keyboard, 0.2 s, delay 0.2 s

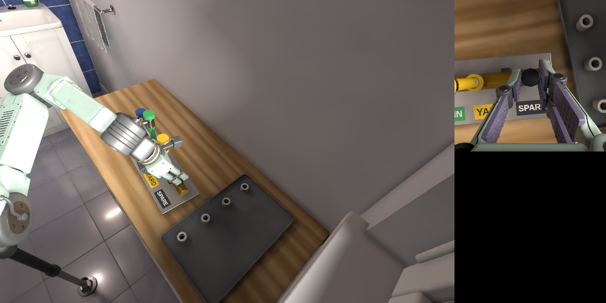R -98 581 397, 38 90 22, 51 0 -86, 22. Base. Camera 688, 8 75 65, 99 -10 0

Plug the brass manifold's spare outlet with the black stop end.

> f5 w1 x22
